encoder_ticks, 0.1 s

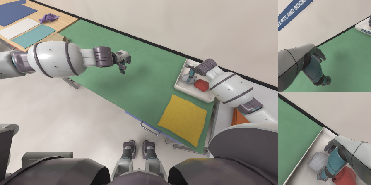R joints 21 54 -25 107 24 -74 62, 608 -438 840, -5 3 -100, 87 -49 -6, 93, tips 21 1 154, 30 114 155, 5 114 155. L joints 83 54 -94 127 28 -60 70, 585 96 992, 13 -5 -99, -93 34 -14, 70, tips 21 -12 153, 30 -103 154, 6 -103 154. Torso joints 554. Base. Head 0 63. Camera 112 0 1513, 45 0 -89, 0 -100 0
2292,2662,1765,3264,2324,1210,2752,93,21,1,154,30,114,155,5,114,155,2994,2663,973,3497,2372,1366,2844,70,21,-12,153,30,-103,154,6,-103,154,554,0,0,2048,2049,2764

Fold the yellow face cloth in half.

2293,2662,1765,3264,2325,1209,2752,95,21,0,154,30,115,155,5,115,155,2993,2663,973,3497,2372,1366,2844,70,21,-12,153,30,-103,154,6,-103,154,554,0,0,2048,2048,2764
